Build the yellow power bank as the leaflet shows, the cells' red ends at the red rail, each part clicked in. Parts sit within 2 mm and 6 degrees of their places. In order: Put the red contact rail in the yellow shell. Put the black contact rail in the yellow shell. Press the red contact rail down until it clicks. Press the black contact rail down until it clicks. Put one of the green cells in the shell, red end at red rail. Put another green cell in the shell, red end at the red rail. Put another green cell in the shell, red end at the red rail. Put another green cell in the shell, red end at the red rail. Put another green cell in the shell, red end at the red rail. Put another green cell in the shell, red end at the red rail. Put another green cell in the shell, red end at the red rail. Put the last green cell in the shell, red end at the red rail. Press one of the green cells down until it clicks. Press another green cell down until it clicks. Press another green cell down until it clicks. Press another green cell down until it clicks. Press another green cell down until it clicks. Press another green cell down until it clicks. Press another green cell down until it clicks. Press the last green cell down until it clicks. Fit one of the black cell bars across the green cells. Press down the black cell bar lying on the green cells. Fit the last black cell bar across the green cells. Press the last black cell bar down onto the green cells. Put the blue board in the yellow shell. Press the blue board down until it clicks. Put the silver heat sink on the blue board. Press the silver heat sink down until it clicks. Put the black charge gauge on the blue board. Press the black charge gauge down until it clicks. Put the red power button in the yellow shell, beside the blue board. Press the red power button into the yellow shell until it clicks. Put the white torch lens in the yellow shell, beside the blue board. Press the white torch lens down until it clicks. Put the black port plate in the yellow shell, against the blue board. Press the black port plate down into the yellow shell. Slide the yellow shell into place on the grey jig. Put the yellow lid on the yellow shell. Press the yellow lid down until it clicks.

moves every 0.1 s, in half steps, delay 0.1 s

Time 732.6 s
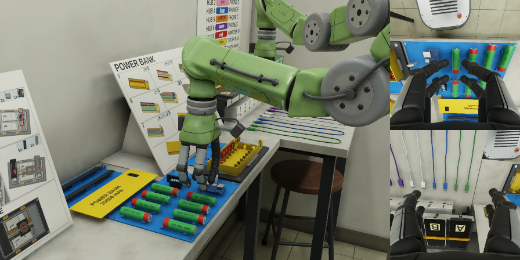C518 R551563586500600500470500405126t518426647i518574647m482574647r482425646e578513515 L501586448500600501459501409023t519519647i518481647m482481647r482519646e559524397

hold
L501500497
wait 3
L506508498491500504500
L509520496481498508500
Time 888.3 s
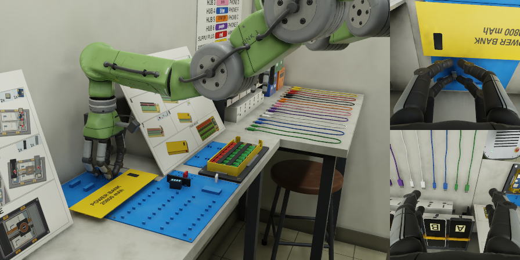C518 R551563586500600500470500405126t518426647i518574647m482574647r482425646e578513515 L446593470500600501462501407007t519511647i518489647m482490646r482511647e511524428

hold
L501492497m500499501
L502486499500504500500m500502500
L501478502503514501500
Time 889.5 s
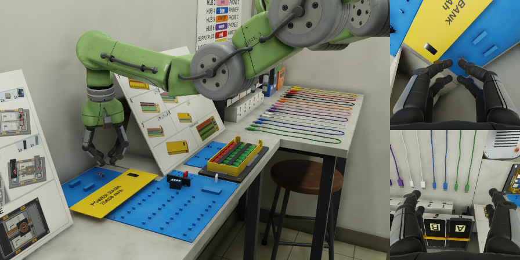C518 R551563586500600500470500405126t518426647i518574647m482574647r482425646e578513515 L445586476501599514403504477009t518513647i518488646m482487647r482513646e511523427

L501498512512576514500
L500498507510552510500
L501498504505528507500
L502498499502510503500
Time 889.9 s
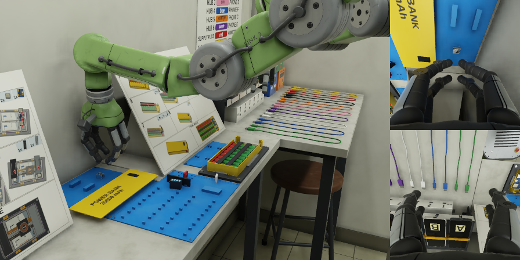C518 R551563586500600500470500405126t518426647i518574647m482574647r482425646e578513515 L445586479501598521404495529010t519513647i518487646m482487647r482513647e510523426

hold
hold
hold
hold
L497504492504500495500
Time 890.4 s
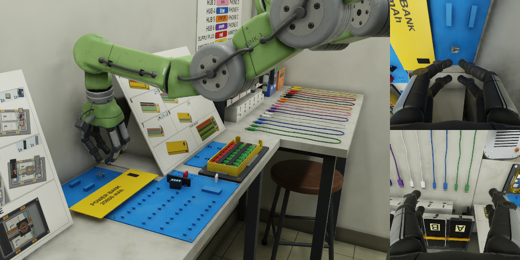C518 R551563586500600500470500405126t518426647i518574647m482574647r482425646e578513515 L445586479501597522407493536010t519513647i518487646m482487647r482513647e511524426

L494510485508502487500
L492520481510502486500
L493526483509500489500e473494492
L496522488507500493500
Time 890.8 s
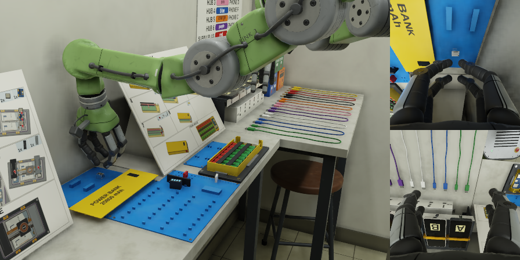C518 R551563586500600500470500405126t518426647i518574647m482574647r482425646e578513515 L444589477508596526407498537010t519513647i518487646m482487647r482513647e507522425

L500512493
L501502497500500500500
hold
hold
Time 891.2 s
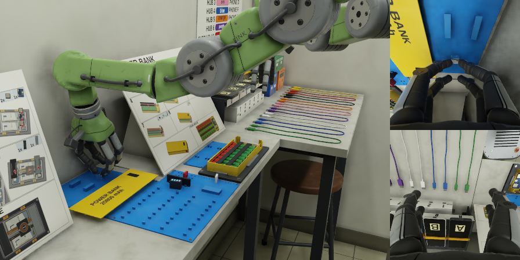C518 R551563586500600500470500405126t518426647i518574647m482574647r482425646e578513515 L443592476511595529407500537010t519513647i518487646m482487647r482513647e505521424

Lt500497500i500502500m500503500r500497500
Lt500495500i500505500m500505500r500495500
Lt500495500m500505500r500495500
L503500498t500501500i500499500m500506500r500495500
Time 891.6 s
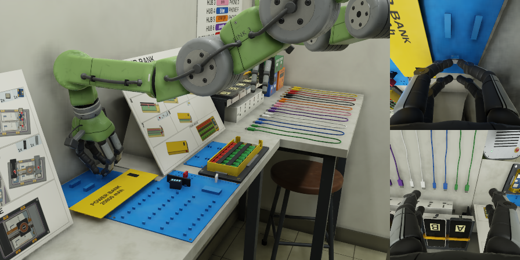C518 R551563586500600500470500405126t518426647i518574647m482574647r482425646e578513515 L443592476511595529407500537006t519511647i518488647m482490647r482510647e505521424

Lm500505500r500495500
Lt500495498i500506498m500504498r500496498
Lt500490497i500511496m500507496r500492496
hold
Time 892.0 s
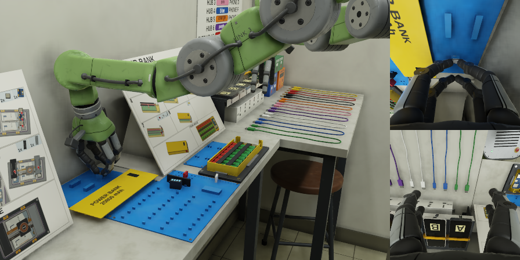C518 R551563586500600500470500405126t518426647i518574647m482574647r482425646e578513515 L443592476511595529407500537004t519509646i518490646m482494647r482507647e505521424

Lt500494498i500510496m500508496r500492496
Lt500493497i500511495m500509495r500491495
Li500512495m500510495r500490495
Lt500492496i500513494m500511494r500489494
hold
L502500496
L502496496
L503488498
L507472495t500495497i500509496m500507497r500493497
